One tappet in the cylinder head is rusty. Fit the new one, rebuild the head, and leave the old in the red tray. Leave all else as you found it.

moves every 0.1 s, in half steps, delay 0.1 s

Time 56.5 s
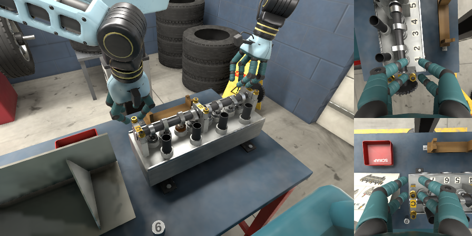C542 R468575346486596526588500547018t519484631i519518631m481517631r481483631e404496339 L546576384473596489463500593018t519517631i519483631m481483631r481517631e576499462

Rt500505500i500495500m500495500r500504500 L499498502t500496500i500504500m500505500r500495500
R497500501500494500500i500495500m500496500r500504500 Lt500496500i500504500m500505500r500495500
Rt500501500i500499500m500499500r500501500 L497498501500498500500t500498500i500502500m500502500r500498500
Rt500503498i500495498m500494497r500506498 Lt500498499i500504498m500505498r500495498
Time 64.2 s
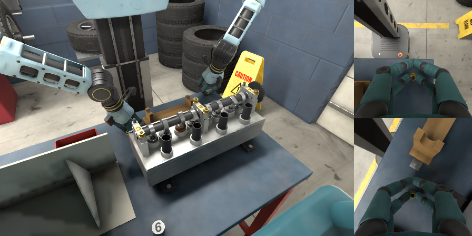C542 R455618377516595526585500447000t519494629i519506628m481511630r481487630e390519343 L529618437483593533588500547000t519507629i519495627m481489630r481512630e572521469

Rt500496501i500505502m500499500r500502500 Lt500506502i500492503m500501500r500499500
Rt500493501i500508502m500503500r500498500 Lt500508502i500490503m500496501r500503501
Rt500490501i500510502m500507501r500495501 Lt500508502i500490502m500493501r500506501
Rr500494500 Lt500506501i500492501m500493501r500507501
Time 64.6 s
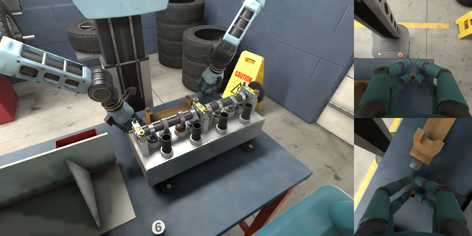C542 R455618377516595526585500447007t519488630i519512630m481513631r481486631e390518343 L529618436483593533588500547008t519513630i519488630m481487630r481513630e572521469

Rm500507501r500494501 Lm500493501r500508501
Rt500499500i500502500r500495500 Lm500493501r500508501
Rm500505500r500498500 Lm500492501r500508501
Rm500505500r500498500
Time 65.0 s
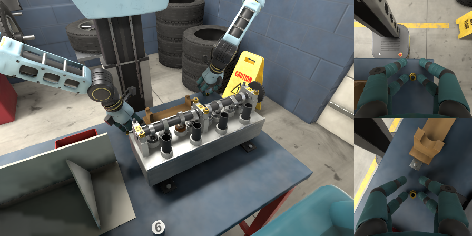C542 R455618377516595526585500447023t519480631i519519631m481518631r481481631e390518343 L529618436482593533588500547022t519519631i519481631m481483630r481517630e572521469

Rr500500501 Lm500493501r500506501
Rm500503501
Rr500501500 Lm500495502r500505502
Rm500499500
Rm500498500
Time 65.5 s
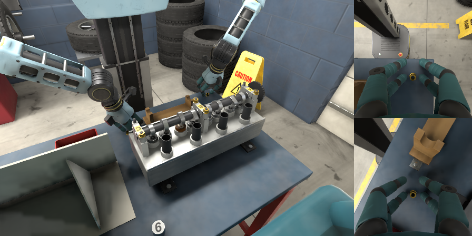C542 R455618377516595526585500447023t519480631i519519631m481522631r481480631e390518343 L529618436482593533588500547022t519519631i519480631m481479631r481520631e572521469

Rm500497500
R502490501500506500500t500501500i500498500m500498500r500502500 L500490500500504500500t500498499i500503499m500501500r500499500
R504466501500518500500t500505499i500492498m500493498r500508498 L502464494500516500500t500494498i500508498m500507498r500493498
R512444500500540500500t500509497i500486495m500487495r500514495 L505438482500538500500t500491497i500512496m500512496r500488496
R519436500500572500500t500499500i500501500m500499500r500499500 L510422466500570500500t500501500i500499500m500501500r500499500
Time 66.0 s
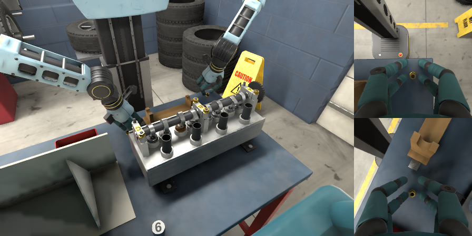C542 R456615377517595525582500443016t519483631i519515630m481518630r481484630e389518343 L530615436484593533590500543014t519516630i519485630m481482630r481517630e572520470

R527440499500598500500t500497501 L512422453498598499500t500504502i500495502
R534448496498616499500 L516424443498620499500
R538454496498626499500 L517428437498630499500e502494432
R541456496498630499500 L518430436498634499500t500501500e503486437
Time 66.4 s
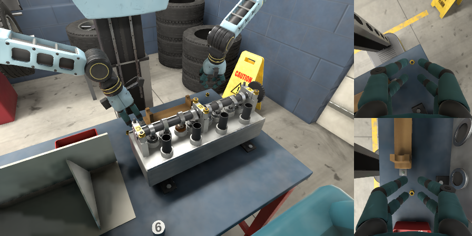C542 R460606376527595513541501409019t519482631i519517631m481518630r481483630e383518344 L532603428502594535600501490019t519518631i519483631m481482631r481518631e573519465

R543456497498632499500 L520432437498634499500e501478443
R544454498498632499500 L521432439498634499500
R544454498498634499500 L521432439498634499500
R544456498498634499500 L522432440498634499500
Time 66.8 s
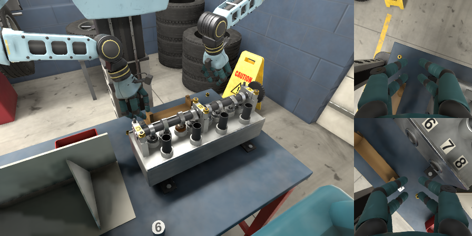C542 R467599375528596491470500405020t519482631i519518631m481518631r481482631e385525346 L536592417525594522566501425020t519518631i519482631m481482631r481518631e574516456

R544456498498632499500 L523434439500634500500
R546456499498632499500 L524434434500634500500
R546456499498632499500e617522512 L525434433500634500500e508454543
R546456499499632502500e627482500 L528436432500634500500e504454555
